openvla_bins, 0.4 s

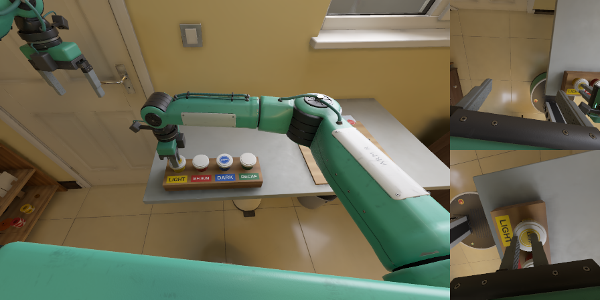R -169 37 602, 0 67 75, -5 -74 67, 20. L -416 -169 500, 0 65 76, 100 7 -6, 110. Base. Camera 581, 0 -65 -76

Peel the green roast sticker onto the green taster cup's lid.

183 104 125 154 126 130 46 128 128 127 128 128 128 255 128 128 128
